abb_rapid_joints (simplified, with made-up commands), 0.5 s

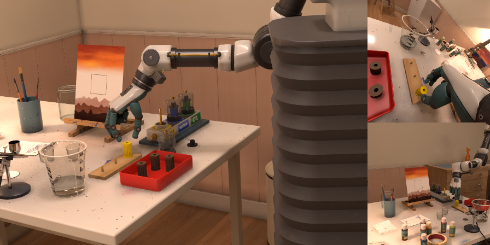R joints 17 7 75 22 -58 -26, 532 -248 802, 0 0 -100, 94 34 0, 30, tips 15 25 125, 23 69 125, 7 70 125, -10 40 66, -21 39 60. Torso joints 446. Base. Camera 205 1306 1338, 10 -95 -31, -99 -9 -6
MoveAbsJ [17.2,7.1,74.8,22.0,-57.8,-25.8], v10, fine, tool0;
g_MoveTo 30.0;
Set_thumb [15.3,24.5,124.7];
Set_index [23.4,69.4,125.5];
Set_middle [6.6,69.7,125.1];
Set_ring [-9.8,39.9,66.2];
Set_little [-21.5,38.6,59.8];
Set_torso [446.4];
Set_base [0.0,0.0,0.0];

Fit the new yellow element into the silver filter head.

MoveAbsJ [18.3,6.6,68.1,23.0,-52.6,-28.4], v60, fine, tool0;
g_MoveTo 30.2;
Set_thumb [15.1,24.6,124.7];
Set_index [23.4,69.5,125.5];
Set_middle [6.6,69.6,125.1];
Set_ring [-9.8,39.8,66.2];
Set_little [-21.2,38.6,59.8];
Set_base [0.0,-0.1,0.0];
